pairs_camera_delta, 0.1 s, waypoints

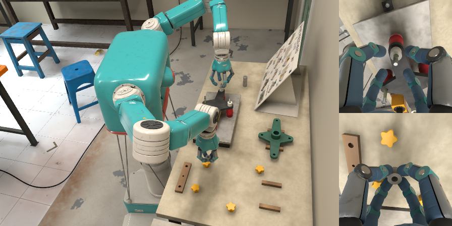R 147 167 1130, 12 75 65, 58 48 -66, 14, tips 0 -14 122, 13 0 123, 0 13 123, -14 0 123. L 241 -143 1385, 12 74 66, 97 -22 7, 40, tips 0 26 123, 27 0 123, 0 -27 124, -26 0 123. Base. Camera 983, -13 -74 -66

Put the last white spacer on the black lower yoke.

R: position x=+0 y=-32 z=+17 rotation rx=-0.5 ry=-3.8 rz=-3.4 grip=-14 thumb thumb_x=+0 thumb_y=+8 thumb_z=-4 index index_x=-13 index_y=+0 index_z=-7 middle middle_x=+0 middle_y=-12 middle_z=-7 ring ring_x=+14 ring_y=+0 ring_z=-7 | L: position x=-3 y=-26 z=-2 rotation rx=+0.2 ry=+1.4 rz=+0.8 grip=+1 thumb thumb_x=+0 thumb_y=+1 thumb_z=+0 index index_x=+1 index_y=+0 index_z=+0 middle middle_x=+0 middle_y=-1 middle_z=+0 ring ring_x=-1 ring_y=+0 ring_z=+0 | base forward=+0 left=+0 turn_left=+0.0
